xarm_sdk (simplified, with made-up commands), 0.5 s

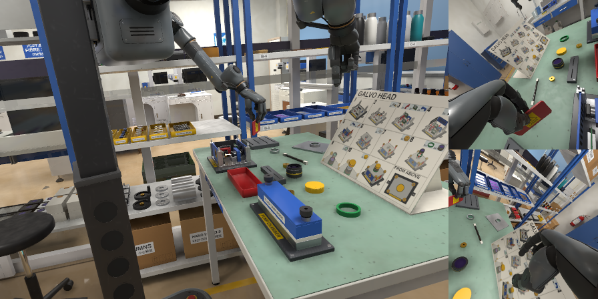R 537 -299 321, -1 -1 -100, 90 43 -1, 23, tips 17 19 124, 26 73 125, 6 44 75, -13 40 67. L 540 127 160, 0 -2 -100, -57 82 -1, 0, tips 16 -40 123, 24 -54 124, 6 -54 124, -13 -42 57. Base. Camera -133 -853 377, 44 85 -28, 87 -48 -8
right.set_servo_cartesian([537.2, -298.9, 321.1, -179.4, 0.0, 115.4])
right.set_gripper_position(202)
right.move_thumb(16.6, 19.0, 123.8)
right.move_index(25.9, 73.1, 125.0)
right.move_middle(5.6, 43.6, 75.0)
right.move_ring(-13.1, 40.3, 66.7)
left.set_servo_cartesian([539.7, 126.7, 159.8, -179.2, -0.5, -145.1])
left.set_gripper_position(0)
left.move_thumb(16.5, -39.7, 122.5)
left.move_index(24.1, -54.3, 124.3)
left.move_middle(5.6, -53.7, 124.1)
left.move_ring(-13.5, -42.1, 56.9)
base.move(0.0, 0.0, 0.0)

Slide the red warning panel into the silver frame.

right.set_servo_cartesian([537.1, -298.9, 321.1, -179.4, 0.0, 115.4])
right.set_gripper_position(200)
right.move_thumb(16.6, 18.9, 123.7)
right.move_index(26.1, 72.9, 125.0)
right.move_middle(5.6, 43.3, 74.3)
right.move_ring(-13.2, 40.3, 66.8)
left.set_servo_cartesian([446.1, 68.6, 181.3, -177.7, -0.6, -175.4])
left.set_gripper_position(3)
left.move_thumb(21.4, -67.8, 108.8)
left.move_index(23.1, -38.9, 117.3)
left.move_middle(5.6, -38.8, 115.5)
left.move_ring(-13.2, -41.3, 57.3)
base.move(0.1, 0.0, 0.0)
